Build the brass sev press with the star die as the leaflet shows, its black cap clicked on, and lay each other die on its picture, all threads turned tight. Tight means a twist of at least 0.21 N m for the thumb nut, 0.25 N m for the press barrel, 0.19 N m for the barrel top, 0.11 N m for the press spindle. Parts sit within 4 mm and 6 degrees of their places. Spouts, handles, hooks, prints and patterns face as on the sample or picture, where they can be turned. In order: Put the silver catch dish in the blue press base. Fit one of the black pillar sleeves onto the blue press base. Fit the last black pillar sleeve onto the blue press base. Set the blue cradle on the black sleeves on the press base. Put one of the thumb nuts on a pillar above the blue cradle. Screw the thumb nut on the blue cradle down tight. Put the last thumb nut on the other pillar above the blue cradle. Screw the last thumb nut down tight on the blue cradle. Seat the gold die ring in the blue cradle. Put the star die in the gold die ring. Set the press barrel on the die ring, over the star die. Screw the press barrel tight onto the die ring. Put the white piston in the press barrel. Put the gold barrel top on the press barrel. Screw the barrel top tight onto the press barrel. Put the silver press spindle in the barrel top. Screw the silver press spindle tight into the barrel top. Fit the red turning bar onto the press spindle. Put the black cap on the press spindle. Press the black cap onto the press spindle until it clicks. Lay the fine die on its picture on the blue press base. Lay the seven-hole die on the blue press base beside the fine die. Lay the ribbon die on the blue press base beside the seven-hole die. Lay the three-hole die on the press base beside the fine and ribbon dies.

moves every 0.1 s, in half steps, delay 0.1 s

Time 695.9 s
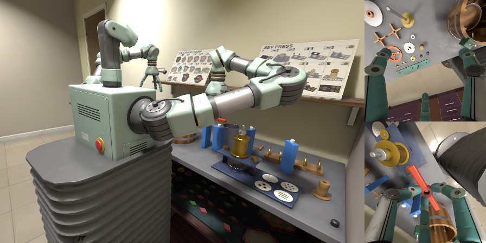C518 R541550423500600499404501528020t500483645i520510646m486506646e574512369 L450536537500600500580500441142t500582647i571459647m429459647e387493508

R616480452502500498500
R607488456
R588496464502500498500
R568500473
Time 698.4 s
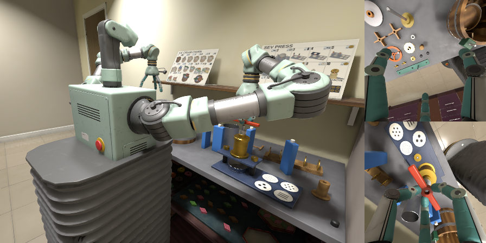C518 R567551413500600501404500527021t500483645i520510646m486507646e573516347 L450536537500600500580500441142t500582647i571459647m429459647e387493508

R498522498
R498522498
R498522498
R498514498
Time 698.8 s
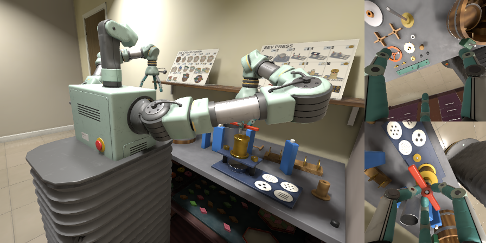C518 R567555413500600500404500527021t500483645i520511646m486507646e573518346 L450536537500600500580500441142t500582647i571459647m429459647e387493508

hold
hold
Rm514499494
hold
Rt500502499i488496495m510498496
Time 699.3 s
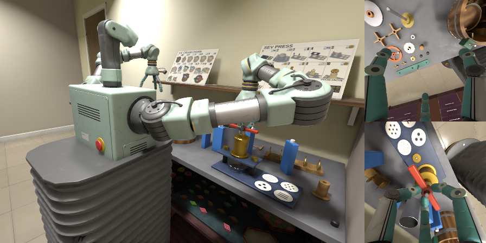C518 R567557413500600501404500527021t500483645i520511646m486507646e573520346 L450536537500600500580500441142t500582647i571459647m429459647e387493508

Rt500501500i496499499m504500499
Rt500499500i501500500m499500500
Rt500498500i502501500m498501500
Rt500496500i503502500m498502500
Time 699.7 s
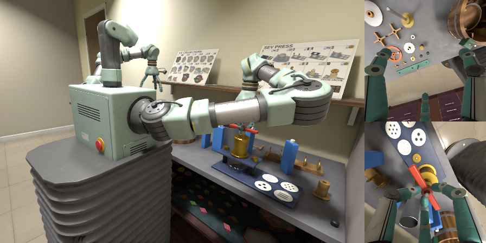C518 R567557413500600501404500527023t500482645i522511647m485507646e573520346 L450536537500600500580500441142t500582647i571459647m429459647e387493508

Rt500495500i503502500m497503500
Rt500493501i504503500m492506500
Ri501501500
Rt500496501m494504500
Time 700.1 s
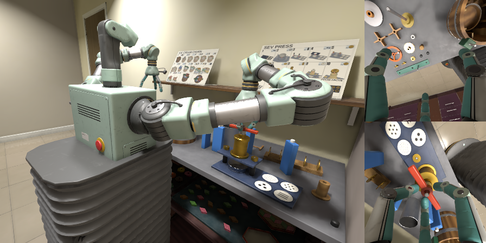C518 R567557413500600501404500527034t500476646i525514647m480511646e573520346 L450536537500600500580500441142t500582647i571459647m429459647e387493508

Ri499500500
hold
Rm500501500
Rt500499500
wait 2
R498472498t500501500i498499499m501499500
R501448496500502500500t500504499i493497498m506497498
